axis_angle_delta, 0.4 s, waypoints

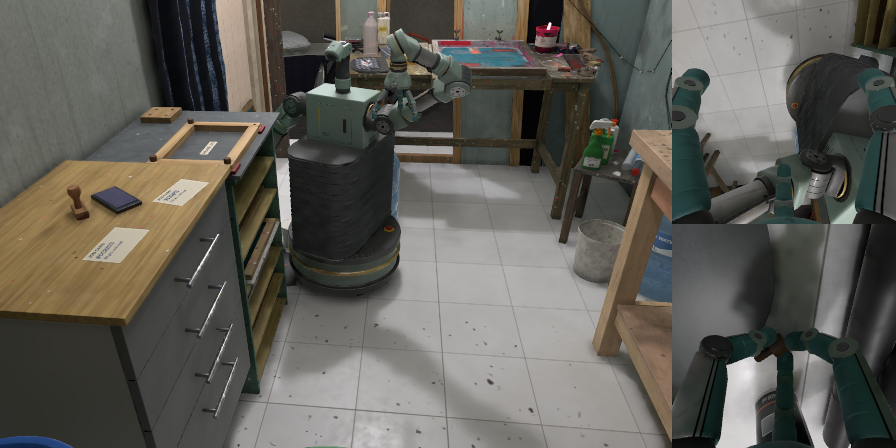R 90 -476 39, 16 -17 -97, -12 -98 15, 14, tips 0 -17 146, 8 5 143, -15 10 146. L 271 360 962, 0 0 -100, 68 -74 0, 142, tips 0 82 147, 71 -41 147, -71 -41 147. Base. Camera 1998 1038 1599, -76 -41 -51, -46 89 -2

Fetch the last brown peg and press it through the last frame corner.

right position: 0.1 2.4 1.1; rotation: 0.33 0.88 -0.33 0.2; gripper: 0.0; thumb: 0.0 0.7 -0.3; index: -0.1 0.0 0.0; middle: 0.6 -0.8 -0.4
left position: 0.0 0.0 0.0; rotation: -0.92 -0.40 0.03 0.1
base: 0.0 0.0 0.0
